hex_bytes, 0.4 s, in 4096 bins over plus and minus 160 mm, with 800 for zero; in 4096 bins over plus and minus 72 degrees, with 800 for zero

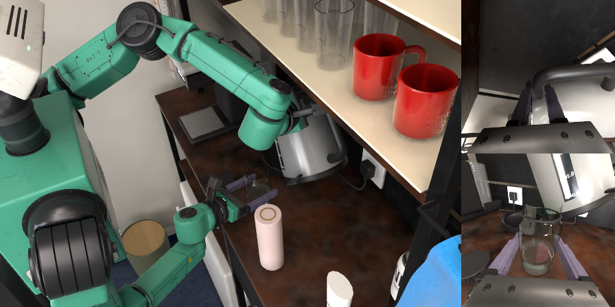R -13 812 747, 74 21 64, 65 0 -76, 68. L 121 567 768, 55 33 77, 27 80 -54, 24. Camera 864, -8 68 73, 99 12 0

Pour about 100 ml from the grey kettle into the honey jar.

800802800800800800475782799A838B4835973FEC
